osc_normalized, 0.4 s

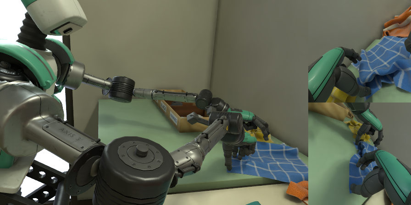R 656 -83 22, 18 15 -97, 75 62 24, 45, tips 15 16 124, 24 77 125, 6 77 125, -10 40 66, -22 39 59. L 788 24 36, 40 -20 -89, -81 38 -45, 75, tips 15 -2 125, 23 -92 125, 6 -92 125, -9 -40 66, -21 -39 59. Base. Camera 261 -688 377, 22 94 -26, 98 -21 4

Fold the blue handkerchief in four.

[0.000, 0.000, 0.000, 0.000, 0.000, 0.000, 0.02, 0.000, 0.000, 0.000, 0.000, 0.000, 0.000, 0.000, 0.000, 0.000, 0.000, 0.000, 0.000, 0.000, 0.000, 0.000, 0.003, -0.003, -0.026, 0.000, 0.000, 0.000, -0.56, 0.000, 0.000, 0.000, 0.000, 0.000, 0.000, 0.000, 0.000, 0.000, 0.000, 0.000, 0.000, 0.000, 0.000, 0.000, 0.000, 0.000, 0.000]
